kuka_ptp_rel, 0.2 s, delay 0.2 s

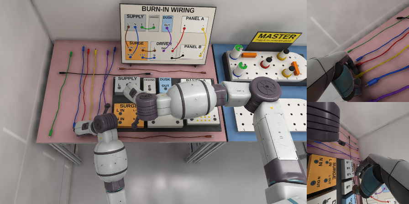R joints 91 23 -90 109 34 -88 45, 679 54 209, 26 -42 -87, 85 53 0, 33, tips 21 32 153, 34 85 154, 9 85 155. L joints 26 7 -4 102 -30 -106 66, 633 346 -6, 0 1 -100, -25 -97 -1, 4, tips 24 -41 133, 26 -76 135, 8 -54 93. Torso joints 552. Base. Camera 216 198 1201, 38 -18 -91, -28 -96 7

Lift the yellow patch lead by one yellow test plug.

R: GRIP(32.9)
L: GRIP(0.4)
L: SET_thumb({thumb_x 0.0, thumb_y -2.1, thumb_z 0.1})
L: SET_index({index_x 0.2, index_y 1.1, index_z -0.1})
